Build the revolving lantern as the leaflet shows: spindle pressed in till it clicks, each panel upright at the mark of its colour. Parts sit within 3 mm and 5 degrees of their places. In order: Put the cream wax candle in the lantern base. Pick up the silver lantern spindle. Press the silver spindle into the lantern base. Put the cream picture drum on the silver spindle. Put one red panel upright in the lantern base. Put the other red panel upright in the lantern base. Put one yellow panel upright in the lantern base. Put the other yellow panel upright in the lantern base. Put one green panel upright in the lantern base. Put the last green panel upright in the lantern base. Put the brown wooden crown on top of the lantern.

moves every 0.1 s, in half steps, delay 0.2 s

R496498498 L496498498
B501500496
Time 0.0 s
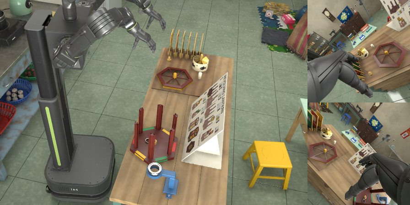C543 R499731596500600500600500494081t513490603i518589604m503590605r489590602l476588586e456661528 L517751684500600500400500506081t513510603i518411604m503410605r489410602l476412586e436716734

B502499487
R499500497 L499498497 B503499474
B505498460
B507497449
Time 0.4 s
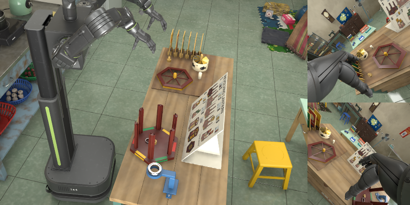C543 R499730594500600500600500491081t513490603i518589604m503590605r489590602l476588586e455661527 L519751681500600500400500509081t513510603i518411604m503410605r489410602l476412586e438716733

B509497440
B510497432
B510496427
B510496425
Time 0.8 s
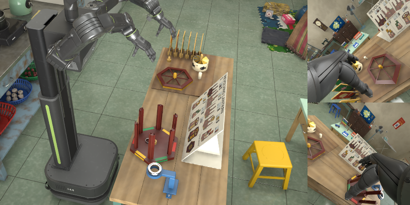C543 R499731575500600500597500475081t513490603i518589604m503590605r489590602l476588586e446661518 L533751658500600500403500525081t513510603i518411604m503410605r489410602l476412586e459716724

B510496425
B510496428
B509496433
B508497440
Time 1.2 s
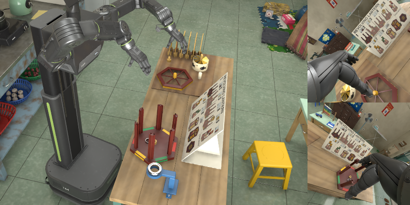C543 R492731548500600500588500452081t513490603i518589604m503590605r489590602l476588586e425661505 L546751620500600500412500548081t513510603i518411604m503410605r489410602l476412586e494716700

B507498450
B506498462
B504499474
B502500487
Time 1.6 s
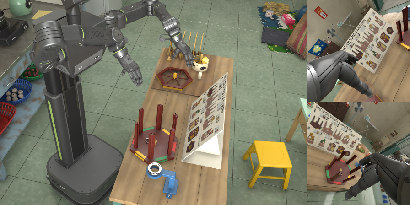C543 R485731533500600500579500439081t513490603i518589604m503590605r489590602l476588586e412661501 L549751595500600500421500561081t513510603i518411604m503410605r489410602l476412586e510716682

hold
hold
hold
hold
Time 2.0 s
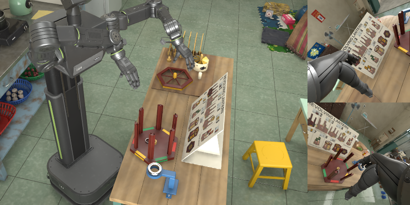C543 R484731531500600500578500437081t513490603i518589604m503590605r489590602l476588586e410661500 L549751592500600500422500563081t513510603i518411604m503410605r489410602l476412586e512716680

hold
R484500483500502500500 L510510512502494501500t500497501i500504501m500504500r500504500l500503502
R470498463500506500500 L525524529504486505500t500491501i500509501m500509500r500510500l500507504
R449498434500510500500 L547542552506476510500t500488501i500513501m500512500r500512500l500509504
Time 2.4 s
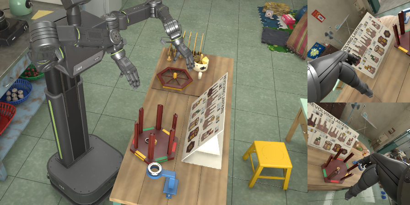C543 R484731531500600500578500437081t513490603i518589604m503590605r489590602l476588586e410661500 L550751592500600500422500563081t513510603i518411604m503411605r489410602l476412586e512716680

R433498412500514500500 L564556568509470514500t500488500i500512500m500512500r500512500l501510504
R423500398500516500500e399530451 L574566578509464514500t500489500i500511500m500512500r500512500l501509502
R420500391500516500500e390536455 L580570584510462515500t500489500i500511500m500512500r500512500l500509501
R420500391500516500500 L580572588510460515500t500495500i500501500m500501500r500506500
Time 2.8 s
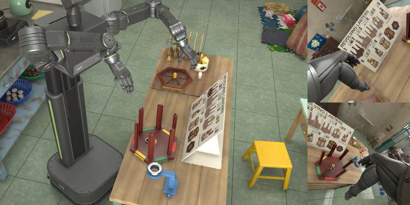C543 R475731518500600500573500432081t513490603i518589604m503590605r489590602l476588586e397664492 L559760602492600503414492550055t513495605i518428606m503427605r490427602l477425591e511717681

R420500391499518502500 L582574589509462516500t501484498i500507499m500503499r500505500l500505500
R417500392499518502500 L582574589508462515500t500498500i500504500m500504500l500504500
R418500390499518502500e394570473 L582574589505460516500t500498500m500505500
R418502390499518502500e398576479 L582572589505460516500t500497500i500502500m500501500
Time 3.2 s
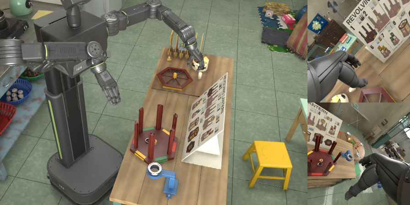C543 R462730500500600501566500425081t513490603i518589604m503590605r489590602l476588586e378673485 L572772617481598505406481530035t513482604i518436605m503433605r490435602l477433591e511719680

R418502390497518501500 L582572589505460516500t500501500i500500499m500502500
R418502390497518501500 L582574589505462516500i500499500m500501500
R420500394499516502500 L579574585503462515500i500499500
R430500406499514502500e437568503 L569566575502466513500t500501500
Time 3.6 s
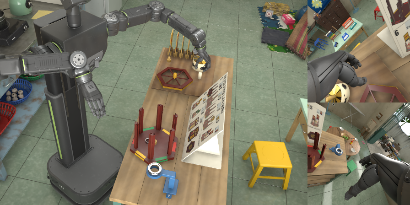C543 R450731482501600500559500419081t513490603i518589604m503590605r489590602l476588586e361687482 L586784631470595502405470508035t513484604i518437605m503436605r490436602l477434591e516721675

R441500423499512502500e452544509 L555554559502474510500
R457500445499510502500e468522510 L536542539502482505500
R470498463e480512508 L519532524
R482498479 L508520511
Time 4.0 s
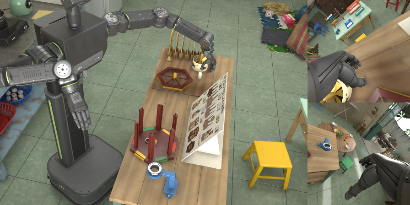C543 R441731469501600501554500416081t513490603i518589604m503590605r489590602l476588586e353696482 L595793641463593497407463493036t513485604i518436605m503436605r490436602l477434591e520724668

hold
L499504502
R496500500
hold
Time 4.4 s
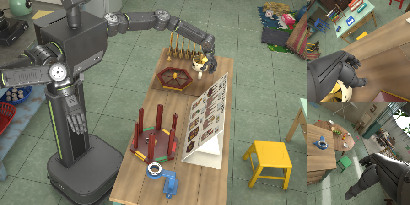C543 R438731465500600501552501414081t513490603i518589604m503590605r489590602l476588586e350698483 L597797643463593497408463490036t513485604i518436605m503436605r490436602l477434591e522727664

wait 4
L496496500
R496498500
hold
hold
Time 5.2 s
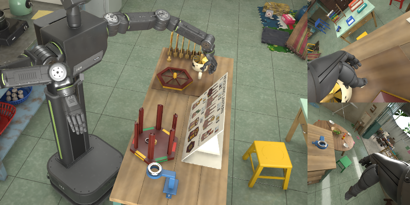C543 R438731465500600500552501414081t513490603i518589604m503590605r489590602l476588586e350698483 L596797643463593497408463490036t513485604i518436605m503436605r490436602l477434591e522727665

hold
L488498514
L479500527497500501500
L471500541
L469500545
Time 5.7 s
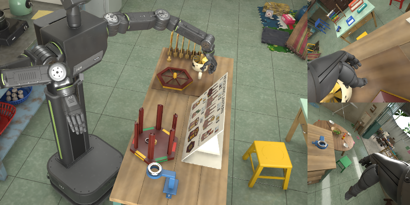C543 R438731465500600501552501414081t513490603i518589604m503590605r489590602l476588586e350698483 L596797643463593497408463490036t513485604i518436605m503436605r490436602l477434591e522726665

L473498538
L479498527
L487498516
hold
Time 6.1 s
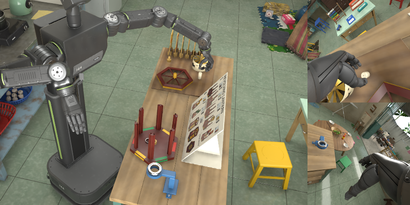C543 R438730466500600500552500414081t513490603i518589604m503590605r489590602l476588586e350698483 L592797650463593496408463491036t513485604i518436605m503436605r490436602l477434591e518725672

L495498504
hold
hold
hold
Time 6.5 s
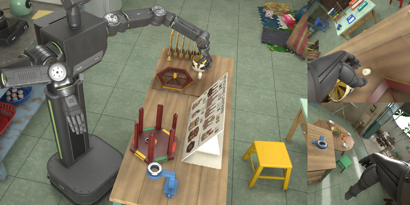C543 R438731465500600500552501414081t513490603i518589604m503590605r489590602l476588586e350698483 L590797652463593496408462491036t513485604i518436605m503436605r490436602l477434591e516725674

L497524501
L496548498e512510482
L496562498
L497560501
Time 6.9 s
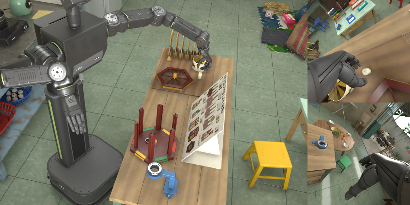C543 R438731465500600500552500414081t513490603i518589604m503590605r489590602l476588586e350698483 L590800652462593495408462491036t513485604i518436605m503436605r490436602l477434591e517725673

L497544501
L496530503
hold
hold
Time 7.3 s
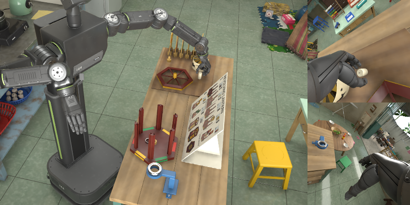C543 R438731465500600500552501414081t513490603i518589604m503590605r489590602l476588586e350698483 L590808652462593496408462491036t513485604i518436605m503436605r490436602l477434591e519727670

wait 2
Lt500497500i500502500m500502500r500503500l500504500
Lt500495500i500505500m500505500r500505500l500506500
Lr500505500l500506500
Lt500496500i500504500m500505500r500505500l500505500
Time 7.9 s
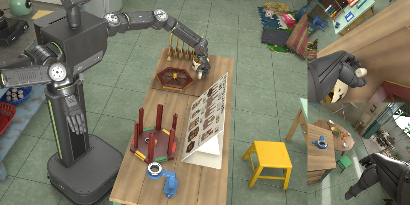C543 R438731465500600500552500414081t513490603i518589604m503590605r489590602l476588586e350698483 L590810652463593496408462491034t513484604i518438605m503437605r490437602l477437591e519728669

Lt500496500i500504500m500505500r500505500l500505500
Lt500496500i500504500m500505500r500505500l500505500
Lt500496500i500504500m500505500r500505500l500505500
Lt499500500i500504500m500505500r500505500l500505500
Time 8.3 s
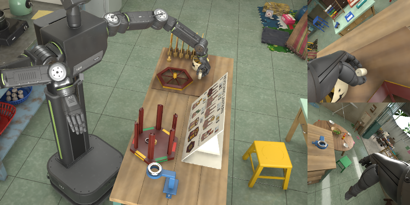C543 R438731465500600500552500414081t513490603i518589604m503590605r489590602l476588586e350698483 L590810652463593496408462491023t513479604i518443605m503444605r490444602l477444592e519728669

Lt499500500i500501500m500501500r500504500
Lt500494498i500501499r500503500
Lt501488497i500503499m500501499
Lt501490498
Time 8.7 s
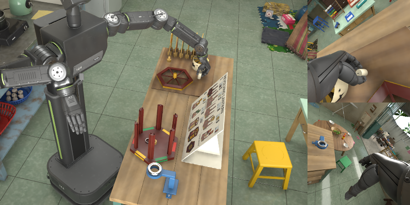C543 R438731465500600500552500414081t513490603i518589604m503590605r489590602l476588586e350698483 L590810652463593496408462491020t513479605i518446605m503446606r490449602l476449592e519728669

L498496499i500505499m500504498
L498476499t500497499i500504499r500501500
L494454494t500497499
L478432468500506500500m500503499
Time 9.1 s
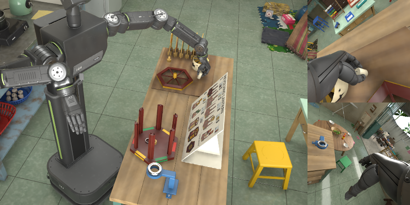C543 R438731465500600500552500414081t513490603i518589604m503590605r489590602l476588586e350698483 L590810652463593496408462491016t513475604i518446605m503445605r490451602l476449591e519728670

L460422438500512500500
L443426411500518500500t501494499
L436438395500520500500t501493498
L429448387500522500500t501492498i499504499
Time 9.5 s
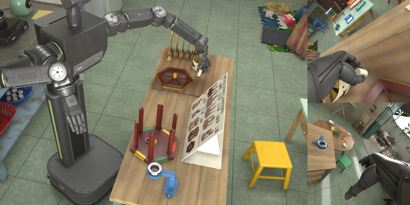C543 R438731465500600500552500414081t513490603i518589604m503590605r489590602l476588586e350698483 L588801648463593497408462493017t513476604i518447605m503446605r490451602l476449591e516725674

L429454383499522502500
L427454382499522502500t500493499m501504499
L427454382499522502500
L427456382499522502500
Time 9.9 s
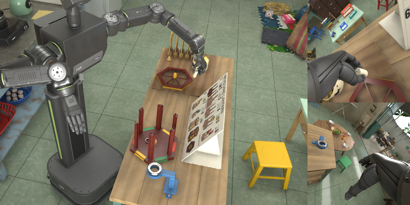C543 R438731465500600500552501414081t513490603i518589604m503590605r489590602l476588586e350698483 L576791628463593502407463505016t513475604i517446605m503446605r490451602l476449591e515722676

L427456382499524502500e526494464
L427456382499524502500e531490455
L426456384500522500500e532492449
L426456384500520500500e535494439
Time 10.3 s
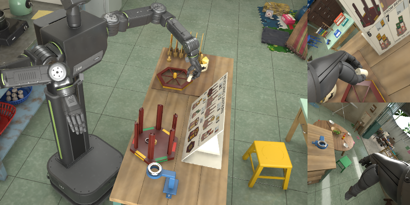C543 R438731465500600500552500414081t513490603i518589604m503590605r489590602l476588586e350698483 L566785611463593506408463515017t513475604i517447605m504446605r490451602l476449591e517722673

L426456384500518500500e537484431
Re500498500 L426456384e537468422
L428456384499504502500e535452412
L429456387499494502500e531436403
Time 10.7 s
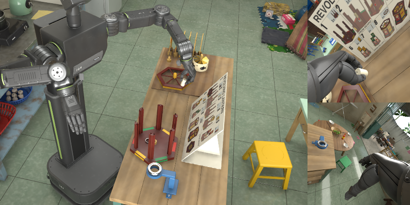C543 R438731465500600500552500414081t513490603i518589604m503590605r489590602l476588586e350698483 L553777589465593511411463527017t513475604i517447605m504446605r490451602l476449591e524719661

L429454387499488502500e524422395
L428454389500482500500e516416386
L428454389500480500500e504410378
L429460387500478500500e491406368
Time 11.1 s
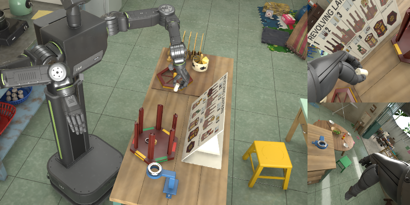C543 R438731465500600500552501414081t513490603i518589604m503590605r489590602l476588586e350698483 L542770570464593510411462525017t513475604i517447605m504446605r490451602l476449591e529707644

L429466387500478500500e477408361
L428474384500478500500e470428361
L426482384500478500500e459442360
L426490384500480500500e454464362
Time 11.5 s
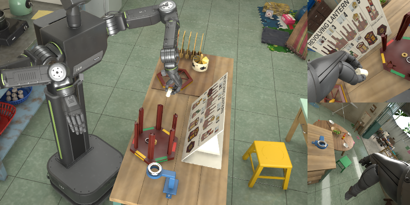C543 R438731465500600500552500414081t513490603i518589604m503590605r489590602l476588586e350698483 L532765553463593506409462515016t513475604i517447605m504446605r490451602l476449591e528696628

L426498384498480499500e451484367
L427508386498480499500e447500370
L430520393498480499500e445512378
L443536415498484499500
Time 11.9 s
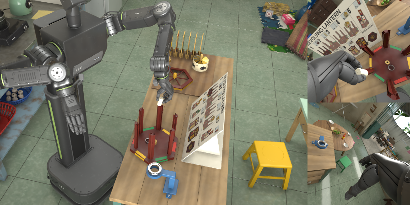C543 R438731465500600500552501414081t513490603i518589604m503590605r489590602l476588586e350698483 L520762533462593502408462503017t513475604i517447605m504446605r490451602l476449591e521688605

L460546443498488499500
L479546471
L492540489
L497530501t500494498i500503499
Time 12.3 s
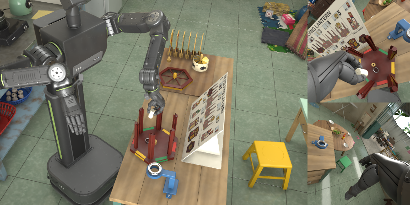C543 R437731465500600501552501414081t513490603i518589604m503590605r489590602l476588586e350698483 L510768516463593499407463494017t513475604i517447605m504446605r490451602l476449591e513692586

L499520502t500496499m500503499
hold
hold
hold
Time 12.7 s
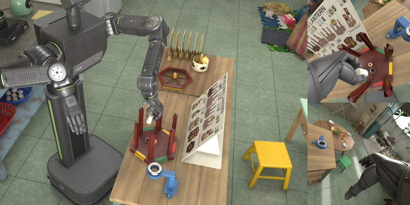C543 R438731465500600501552501414081t513490603i518589604m503590605r489590602l476588586e350698483 L509773515463593498407463493017t513476604i518447605m504446605r490451602l476449591e513695585

L500500504
hold
hold
hold
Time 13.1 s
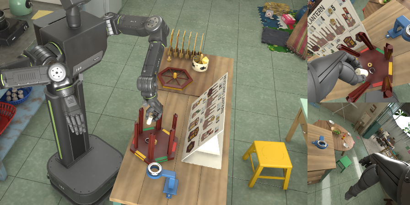C543 R438731465500600501552501414081t513490603i518589604m503590605r489590602l476588586e350698483 L509774515463593498407463493017t513476604i518447605m503446605r490451602l476449591e513695585

hold
hold
L502498505
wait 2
L500500504
hold
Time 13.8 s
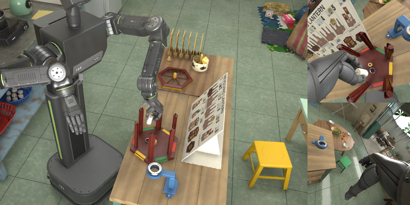C543 R438731465500600501552501414081t513490603i518589604m503590605r489590602l476588586e350698483 L509774515463593498407463493017t513476604i518447605m503446605r490451602l476449591e513695585

hold
L500516504499500497500
L500538504500500496500
L499568506499500493500
L500590504499502493500e503560481
L500606504499500493500e503574481
